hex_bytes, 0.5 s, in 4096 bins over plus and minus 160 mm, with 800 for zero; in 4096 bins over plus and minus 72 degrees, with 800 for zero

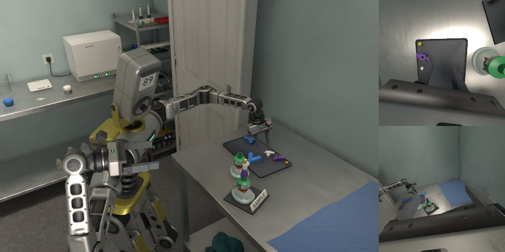R -125 515 723, 96 8 26, 26 -7 -96, 110. L 340 851 1260, 26 95 -14, -95 22 -24, 42. Base. Camera 981, -1 51 86, 100 3 0

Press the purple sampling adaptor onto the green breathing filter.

8008008008008008000007925E698182673A29F9E1800800800
